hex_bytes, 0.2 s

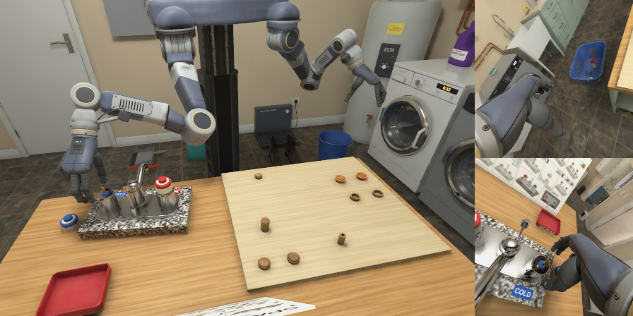R -384 430 520, -1 100 -1, -2 -1 -100, 64, tips 15 7 124, 23 86 126, 6 86 126, -10 40 65, -21 39 58. L 482 370 952, 0 100 0, -89 0 47, 96, tips 15 12 123, 21 -106 124, 4 -106 125, -13 -107 122, -28 -104 102. Base. Camera 539, -1 55 84, 100 2 0

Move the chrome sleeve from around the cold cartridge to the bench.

89B7C57AD80080080055080080080080080080080080080080080180C800800800800800800800800800000800800800800800800800800800800800800800800800800800800
